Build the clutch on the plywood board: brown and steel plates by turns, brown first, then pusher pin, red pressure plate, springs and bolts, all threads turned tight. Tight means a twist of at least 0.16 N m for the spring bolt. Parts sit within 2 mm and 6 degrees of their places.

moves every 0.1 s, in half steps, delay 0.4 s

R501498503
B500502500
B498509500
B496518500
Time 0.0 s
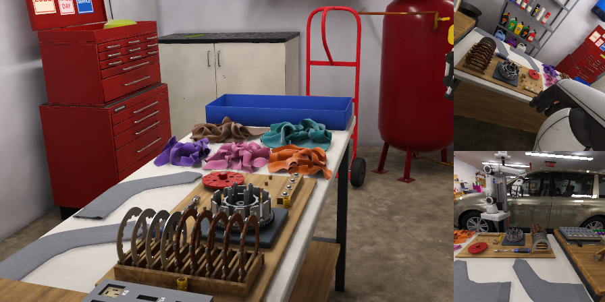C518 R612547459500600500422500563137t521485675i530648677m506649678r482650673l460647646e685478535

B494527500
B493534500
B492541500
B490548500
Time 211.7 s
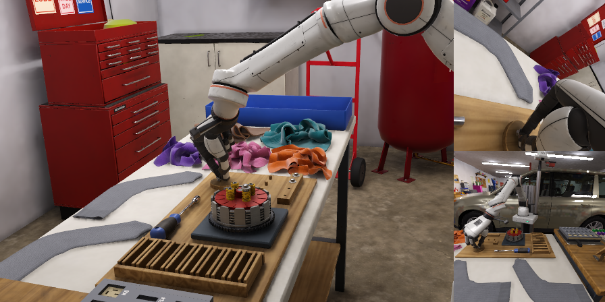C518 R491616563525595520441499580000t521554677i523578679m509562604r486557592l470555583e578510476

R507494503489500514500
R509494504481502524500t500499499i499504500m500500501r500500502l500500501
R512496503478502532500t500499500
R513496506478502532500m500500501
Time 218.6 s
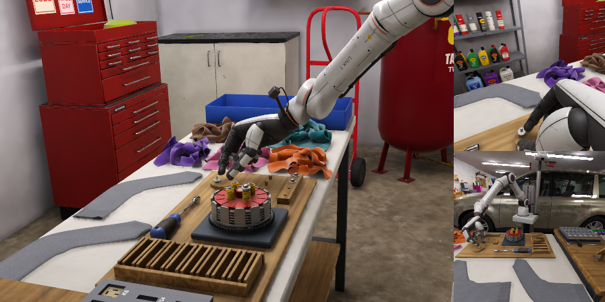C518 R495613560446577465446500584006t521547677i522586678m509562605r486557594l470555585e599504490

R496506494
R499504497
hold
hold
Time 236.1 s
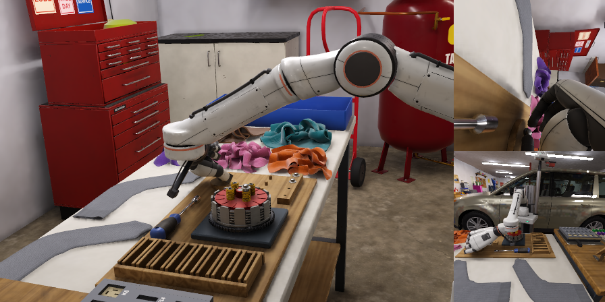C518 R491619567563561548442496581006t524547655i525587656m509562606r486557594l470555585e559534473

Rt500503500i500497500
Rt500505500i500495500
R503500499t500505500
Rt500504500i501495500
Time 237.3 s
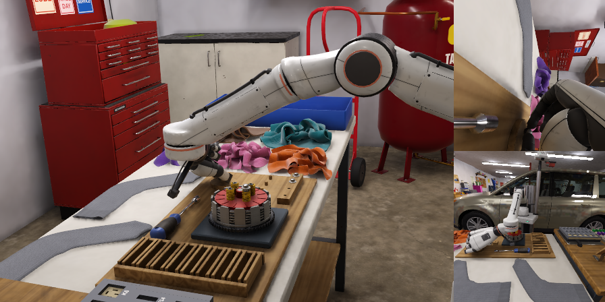C518 R491620567563561548442496581001t524550654i525583657m509561601r486557591l470556581e559534473

Rt501503499i501496498m500500496r500501496l500501497
Rm500501498r500502498
hold
Rm500501502r499501501l500499501
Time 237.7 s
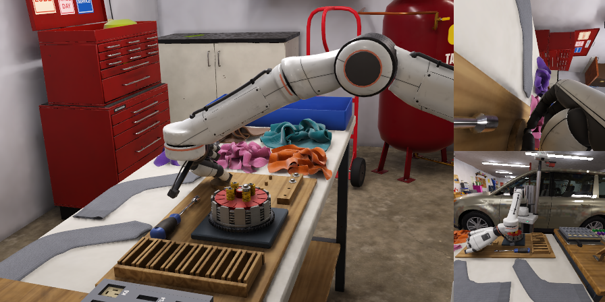C518 R491620567563561548442496581000t524551654i525583657m509562595r486557585l470558577e560534473

hold
Rm500500503r500500502l501500502
hold
hold
R502496501
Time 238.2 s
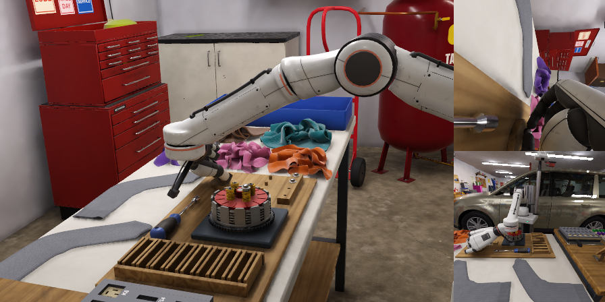C518 R491620567563561548442496581001t524551654i526583657m509563593r486559583l470558575e560534473

R502492501
R502486501
R503478499
R503472499
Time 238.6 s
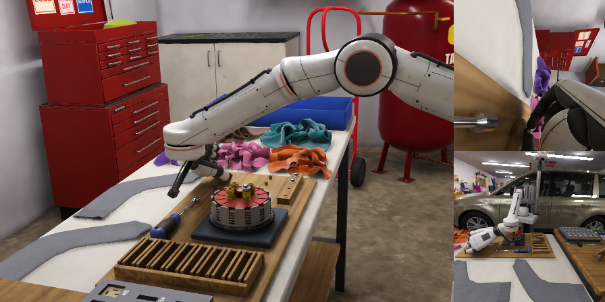C518 R491619567563561548442496581001t525551654i526583657m509563596r486559585l470558577e560534473

R502468501
R502472501
R503482499
R503490499
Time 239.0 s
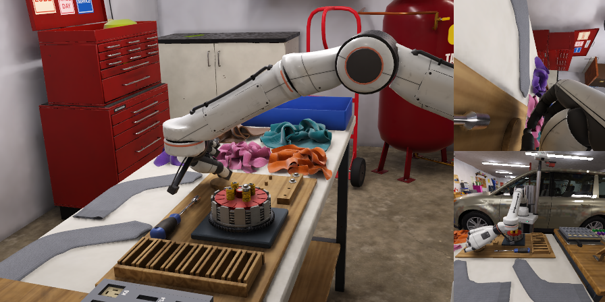C518 R491616567563561548442496581001t525550655i526582657m509563596r486559585l470558577e560532472

hold
hold
hold
R502490501
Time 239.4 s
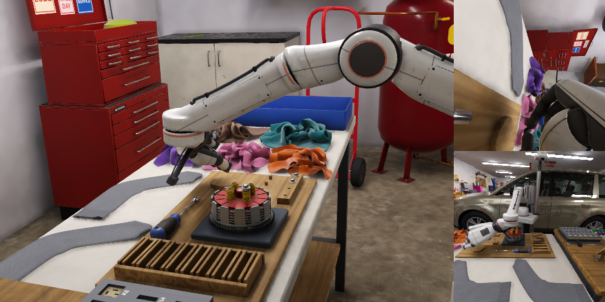C518 R491612567563561548442496581001t525550655i526582657m509563596r486559585l470558577e561530472

R504478497499502502500
R505462485500510509500
R508452470500520513500
R512452452500530522500
R515460436500540531500
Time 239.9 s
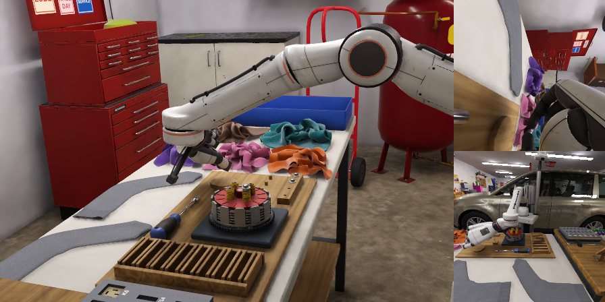C518 R491610567563561548442496581001t525550655i526582657m509563596r486559585l470558577e561530472

R517470424499546535500
R519480420498550537500
R521484421499550535500
R521484421499550535500
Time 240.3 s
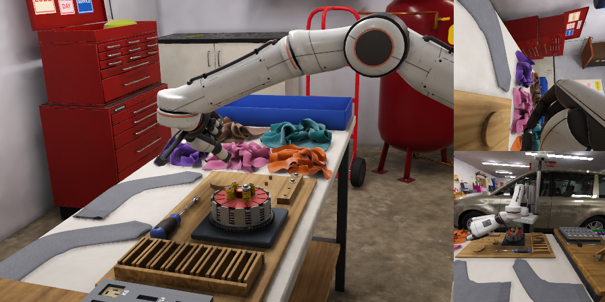C518 R493601557559572535462487591001t525550655i526582657m509563596r486559585l470558577e563524468

R519484420499550535500
R521484419499550535500
R521486419498550537500
R522486417496550536500
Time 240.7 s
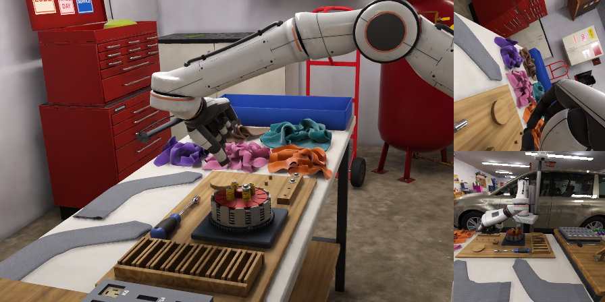C518 R496598538545588516502481598001t525550655i526582657m509563596r486559585l470558577e565517463

R522488422497548534500
R521490426498546532500
R515498441497536525500
R511506459496526518500
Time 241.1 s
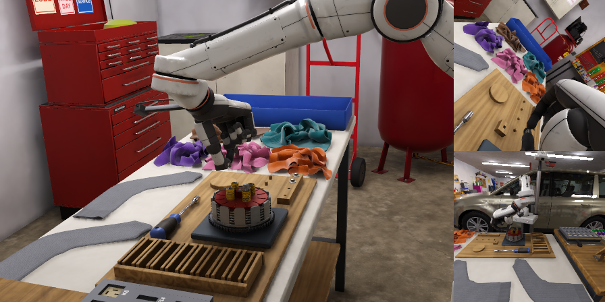C518 R498596520521598503542488590001t525550655i526582657m509563596r486559585l470558577e571508458

R508512479497514507500
R506510492
R504504497497500501500
hold
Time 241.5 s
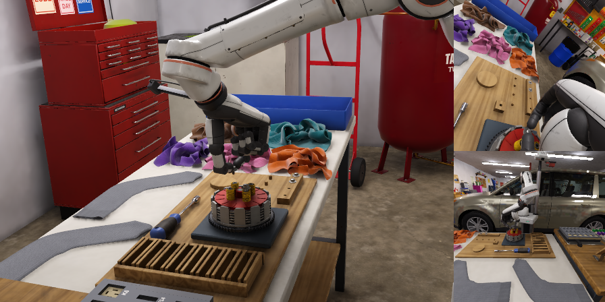C518 R500595508502600500565498576001t525550655i526582657m509563596r486559585l470558577e577502454

R502496501500500500500
R502498501
hold
hold
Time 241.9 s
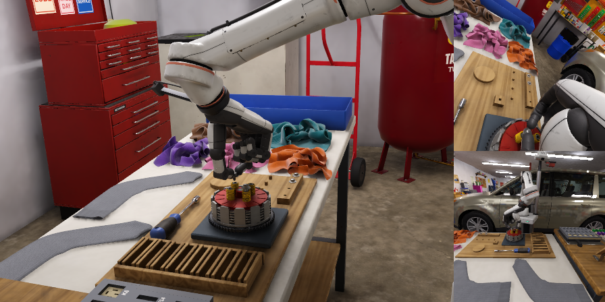C518 R500597506499600499568501573001t525550655i526582657m509563596r486559585l470558577e577501454

R503500499504500497500
R504504497507500495500
R504506497505500494500
R502504501
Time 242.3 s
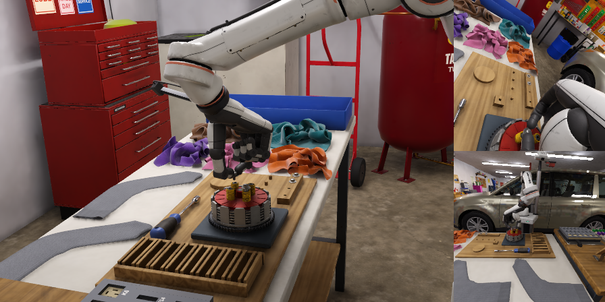C518 R500597506500600499568501573001t525550655i526582657m509563596r486559585l470558577e577501454

hold
R504500502502500501500
R504498500
R503498499500500500500
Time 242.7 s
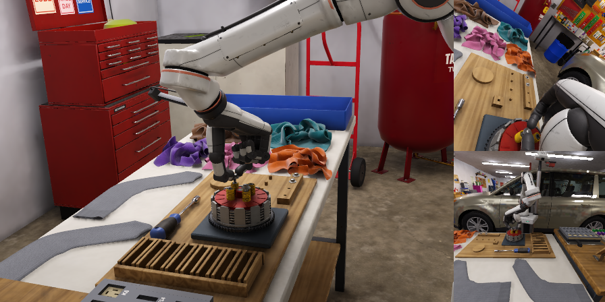C518 R500599505503600503568496573001t525550655i526582657m509563596r486559585l470558577e575503453

hold
hold
hold
R504502502
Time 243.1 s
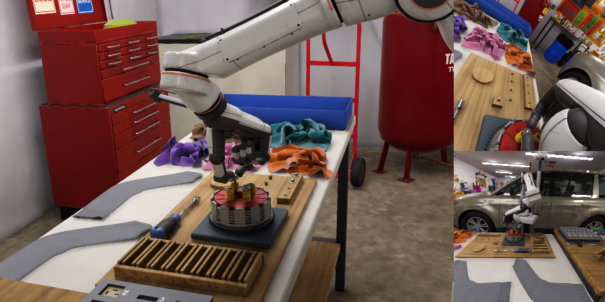C518 R500599506503600503568495573001t525550655i526582657m509563596r486559585l470558577e575503453

R504506502
R502508501500502500500
R503504499500510500500
R503502499500522500500
R502502501500538500500
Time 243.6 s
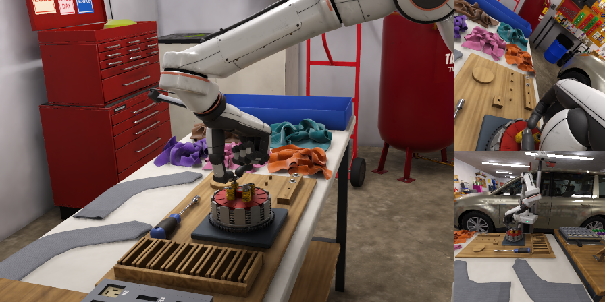C518 R500599506503600503568495573001t525550655i526582657m509563596r486559585l470558577e575503453

R500502500500550500500
R500502500500546500500
R503502499500530500500
R503502499498516499500
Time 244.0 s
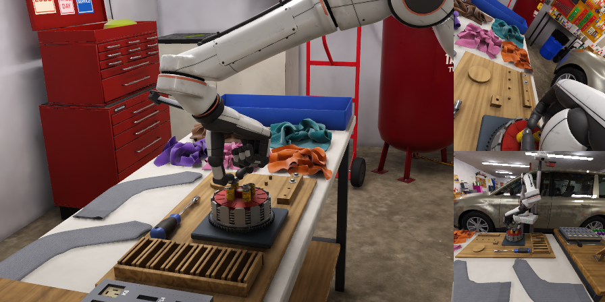C518 R500600506504600503576495565001t525550654i526582657m509563596r486559585l470558577e571508455

hold
hold
Rt500502499i500497498
Rt500501500i500499500
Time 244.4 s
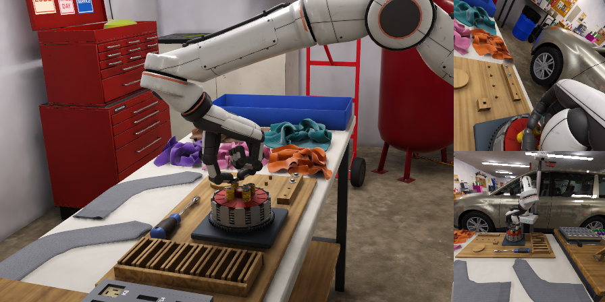C518 R500600505504600503591495541001t524551654i526583657m509563596r486559585l470558577e566514458

Rt500499500i500501500
Rt500498500i500502500
Rt500497500i500503500
hold
Rt500498500
hold
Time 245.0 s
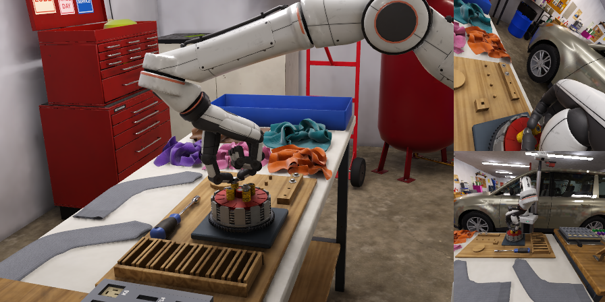C518 R500600505505600502592495539002t524550654i526584656m509563596r486559585l470558577e566515459

R502496501m500499503r500499502l500499502
R502488501i499501500m500499506r500500503l500498504
R504478502t500500501m499499507r500500503l500498505
R504470500m499500503r500500503
R503470499m500500503r500500503l501500503
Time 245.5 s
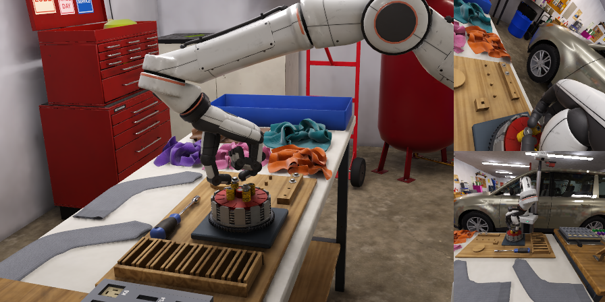C518 R500601505505600502592495540006t524547654i526586657m509562597r486559586l470557578e566515459

R502480501r500500503
Rm500501503r500499502
Rr500499502l500500501
R503498499
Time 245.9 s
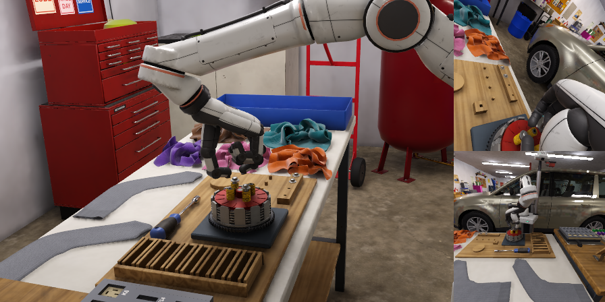C518 R500596506505600502592495540006t524547655i525587657m509561602r486558590l469555582e566514459

R504498500r500499501
R506498505500492500500i500499500
R510500512499482502500
R519500520499464502500
R527500531500448500500
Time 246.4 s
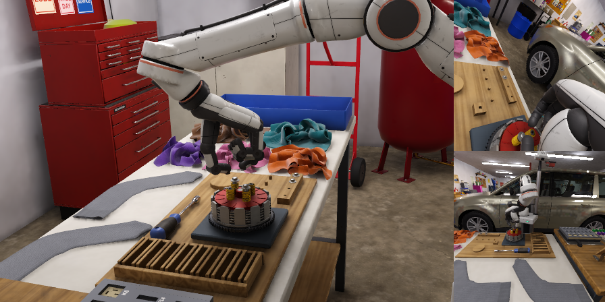C518 R500595506505600502592495540007t524547655i525587657m509562605r486558593l470555584e567514459

R534498536500438500500
R534500541500432500500
R534500541500430500500
R534500543502430501500
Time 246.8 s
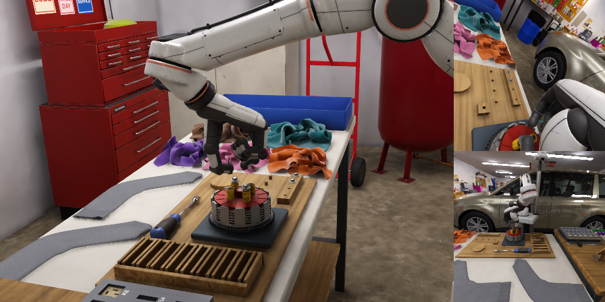C518 R502595508504600502585495553007t524547655i525587657m509562605r486557594l470555585e571508457

R535500542501432503500
R535500542499430502500
R534500541499430502500
R535500542501428503500
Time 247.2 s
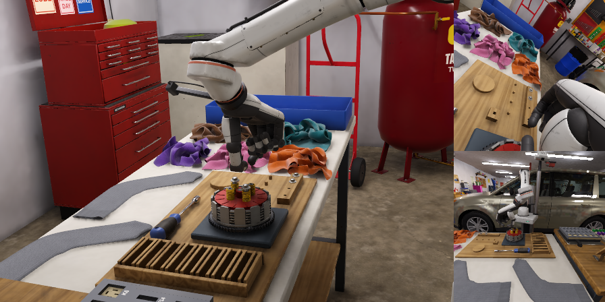C518 R509596518504600502543496590006t524547655i525587657m509562605r486557594l470555585e590492454

R535500542501430503500
R532500540499436502500
R525500532499450502500
R518498522501464503500
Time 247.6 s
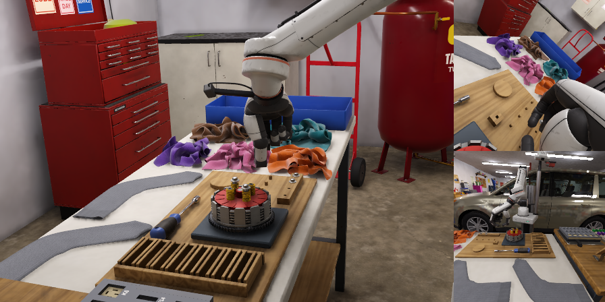C518 R516597526503600502490498599006t524547655i525587657m509562605r486557594l470555585e607484453

R514498518501474503500
R514500518499476502500
R514500518499474502500
R514498516499474502500
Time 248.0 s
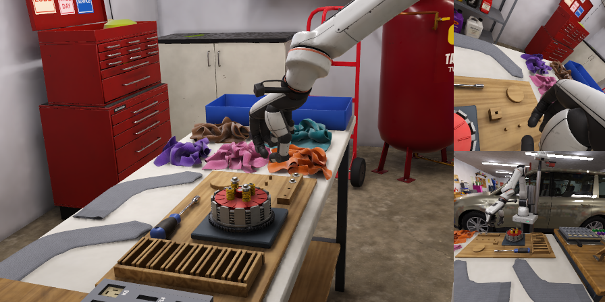C518 R522598534501600502449499586006t524547655i525587657m509562605r486557594l470555585e615482454

R513498515499478502500
R511500514500478500500
R512500512500478500500
R512500512499478502500
